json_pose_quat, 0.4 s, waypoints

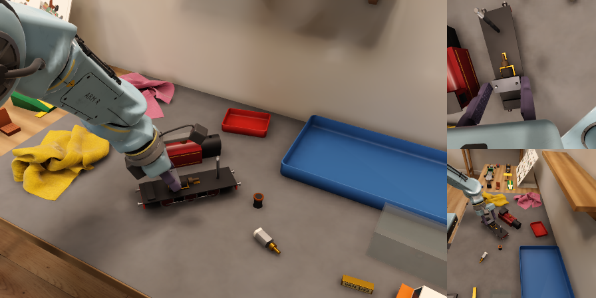R 487 -49 64, 30 -31 -90, -70 -72 1, 51. Base. Camera 56 -373 563, 70 36 -62, 47 -88 2
{"arm": {"position": [0.487, -0.049, 0.064], "rotation": [0.087, 0.905, -0.365, 0.202], "gripper": 0.051}, "base": [0.000, 0.000, 0.000]}

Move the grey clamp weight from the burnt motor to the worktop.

{"arm": {"position": [0.488, -0.047, 0.063], "gripper": 0.011}}
